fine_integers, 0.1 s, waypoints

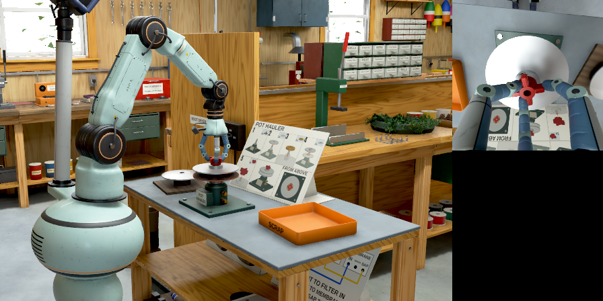R 449 67 182, 0 0 -100, 44 90 0, 33, tips 0 -18 145, 24 23 146, -22 3 145. Base. Camera -618 -1592 615, 55 81 -20, 83 -56 -1
44944,6685,18161,7134,30594,43,3291,0,-1817,14478,2359,2332,14603,-2174,348,14535,0,0,0

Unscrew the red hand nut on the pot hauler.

44904,6615,18196,2800,31303,-26,1781,0,-925,14081,1187,1041,14057,-614,-33,13837,32,27,1
